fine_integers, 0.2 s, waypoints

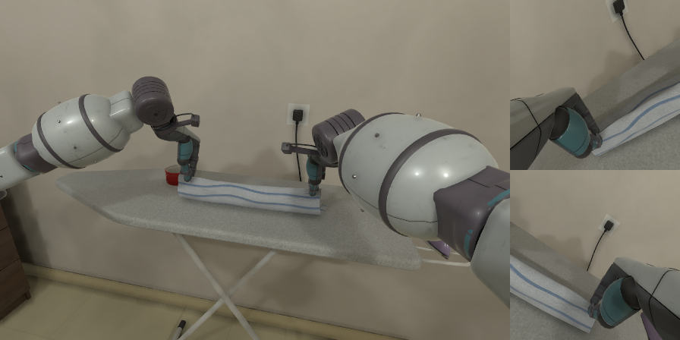R 856 372 960, 16 18 -97, 67 70 24, 0, tips 23 49 152, 25 68 153, 9 56 79. L 596 621 961, 0 0 -100, -69 -73 0, 0, tips 23 -49 152, 25 -68 154, 9 -56 78. Camera 352 -84 1267, 52 77 -37, 83 -55 4
85607,37157,96039,11292,28267,3523,0,2266,4937,15167,2477,6793,15341,871,5577,7867,59582,62076,96125,29178,-11574,69,0,2288,-4884,15195,2466,-6816,15375,862,-5595,7828

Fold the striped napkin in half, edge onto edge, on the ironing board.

83698,35207,93579,11415,28615,2333,0,2375,6680,14452,2846,5071,14626,867,5549,7895,57670,60104,93513,29143,-11566,-44,0,2393,-6765,14486,2773,-4910,14567,860,-5533,7866
